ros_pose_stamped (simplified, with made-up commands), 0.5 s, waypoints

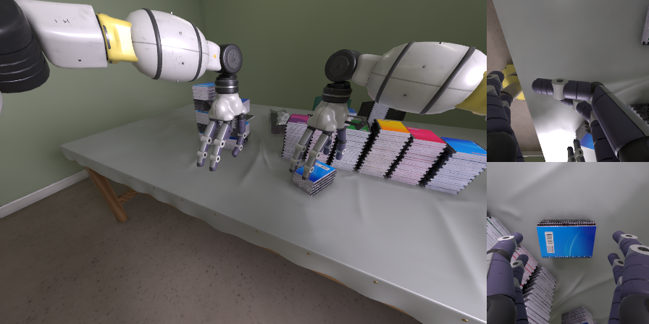R 787 -229 116, -1 0 -100, -68 73 0, 202, tips 29 -117 235, 29 116 235, -29 116 235, -29 -116 235. L 800 137 132, -3 0 -100, 92 -40 -2, 76, tips 29 -47 180, 29 -149 218, -29 -149 218, -29 -7 226. Camera 181 9 474, 84 9 -53, 11 -99 0
right_pose: {position: {x: 0.7867, y: -0.2294, z: 0.1159}, orientation: {x: 0.364, y: -0.931, z: 0.000, w: 0.003}}
right_gripper: {position: 0.2017}
right_thumb: {thumb_x: 0.0295, thumb_y: -0.1166, thumb_z: 0.2346}
right_index: {index_x: 0.0295, index_y: 0.1164, index_z: 0.2347}
right_middle: {middle_x: -0.0295, middle_y: 0.1164, middle_z: 0.2347}
right_ring: {ring_x: -0.0295, ring_y: -0.1164, ring_z: 0.2347}
left_pose: {position: {x: 0.7996, y: 0.1367, z: 0.1325}, orientation: {x: -0.836, y: -0.549, z: 0.013, w: 0.006}}
left_gripper: {position: 0.0761}
left_thumb: {thumb_x: 0.0295, thumb_y: -0.0471, thumb_z: 0.1801}
left_index: {index_x: 0.0295, index_y: -0.1488, index_z: 0.2178}
left_middle: {middle_x: -0.0295, middle_y: -0.1488, middle_z: 0.2177}
left_ring: {ring_x: -0.0295, ring_y: -0.0066, ring_z: 0.2256}

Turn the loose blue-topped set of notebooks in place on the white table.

right_pose: {position: {x: 0.7868, y: -0.2290, z: 0.1170}, orientation: {x: 0.364, y: -0.932, z: 0.000, w: 0.000}}
right_index: {index_x: 0.0295, index_y: 0.1163, index_z: 0.2347}
left_pose: {position: {x: 0.8121, y: 0.1130, z: 0.1082}, orientation: {x: -0.803, y: -0.596, z: 0.012, w: 0.000}}
left_gripper: {position: 0.0757}
left_thumb: {thumb_x: 0.0295, thumb_y: -0.0473, thumb_z: 0.1699}
left_index: {index_x: 0.0295, index_y: -0.1491, index_z: 0.2175}
left_middle: {middle_x: -0.0295, middle_y: -0.1491, middle_z: 0.2175}
left_ring: {ring_x: -0.0295, ring_y: -0.0251, ring_z: 0.2127}
